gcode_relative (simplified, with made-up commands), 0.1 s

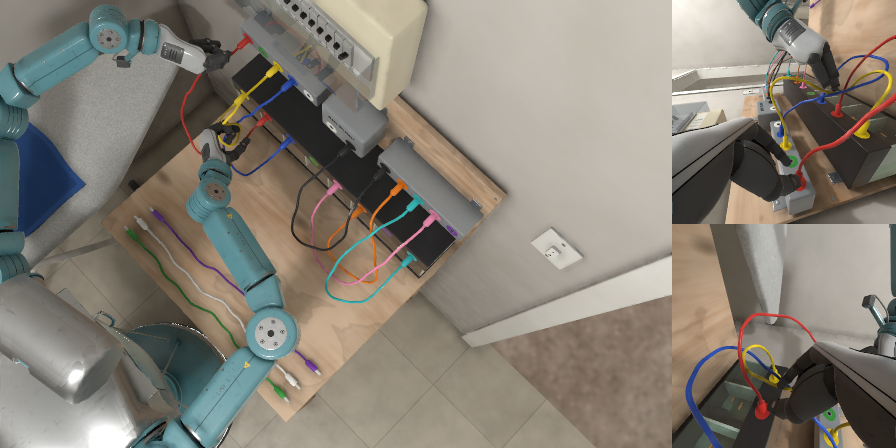R 640 155 161, 79 -1 -62, 8 99 8, 7, tips 15 31 124, 16 64 125, 7 43 74. L 718 271 284, 79 -3 -62, -4 99 -9, 7, tips 15 -31 124, 16 -62 125, 7 -44 74. Base. Camera 420 -357 1486, 17 17 -97, 71 -70 0

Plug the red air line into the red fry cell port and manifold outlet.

T1 G91 G1 X-15.4 Y-2.4 Z11.6 A0.0 B0.0 C0.0 S7.6
T2 G91 G1 X-5.9 Y5.1 Z3.9 A0.0 B0.0 C0.0 S7.4
